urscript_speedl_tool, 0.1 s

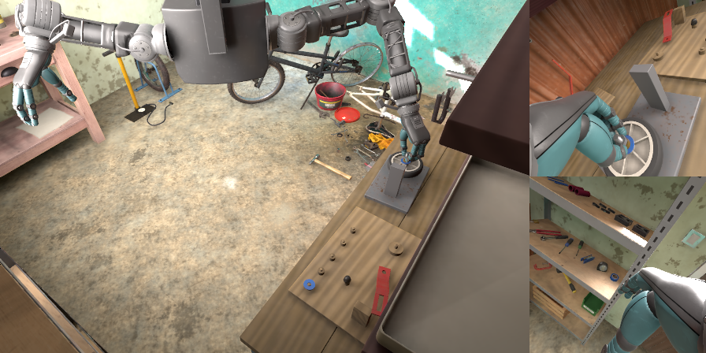R -561 479 757, 12 99 -8, -49 -1 -87, 96, tips 15 -12 123, 21 106 124, 4 106 125, -13 107 122. L 418 789 867, 0 100 1, -40 -1 91, 9, tips 15 -34 124, 24 -60 126, 6 -57 124, -10 -42 56. Base. Camera 882, -4 70 71, 100 6 0

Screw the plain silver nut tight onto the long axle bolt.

speedl(in_tool([0.000, 0.000, 0.000, 0.00, 0.00, 0.00]), a=5) # right
rq_move(0) # right
set_thumb([0.000, 0.000, 0.000]) # right
set_index([0.000, 0.000, 0.000]) # right
set_middle([0.000, 0.000, 0.000]) # right
set_ring([0.000, 0.000, 0.000]) # right
speedl(in_tool([-0.003, -0.003, 0.000, 0.00, 0.02, 1.03]), a=5) # left
rq_move(255) # left
set_thumb([0.000, 0.000, 0.000]) # left
set_index([0.000, 0.000, 0.000]) # left
set_middle([0.000, 0.000, 0.000]) # left
set_ring([0.000, 0.000, 0.000]) # left
set_base([0.000, 0.000, 0.00])
